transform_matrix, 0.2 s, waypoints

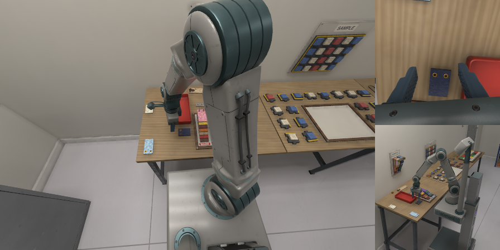R 401 193 106, -1 11 -99, 99 15 0, 59. Base. Head -5 56. Camera -6 144 695, 56 -5 -83, -9 -100 0
matrix: -0.150 0.989 -0.015 0.401 0.983 0.151 0.105 0.193 0.106 0.001 -0.994 0.106; gripper: 0.059
base: 0.000 0.000 0.000
head: -0.086 0.978

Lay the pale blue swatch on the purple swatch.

matrix: -0.515 0.855 -0.053 0.385 0.851 0.518 0.091 0.233 0.105 0.001 -0.994 0.106
